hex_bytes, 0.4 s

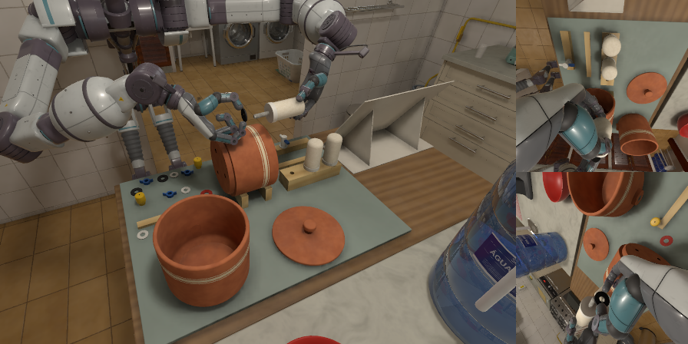R -28 368 671, 96 -7 28, 17 92 -35, 15, tips 24 32 134, 26 81 136, 9 55 80. L 119 364 726, -54 17 -83, 12 -95 -28, 42, tips 21 -27 153, 30 -89 154, 6 -90 155. Base. Camera 656, 1 64 77, 100 -2 0

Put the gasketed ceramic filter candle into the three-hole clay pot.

83D82D85880B7E7803FFA800800800800800800800800800800800800800800800C69800800800800800800800800800800800800
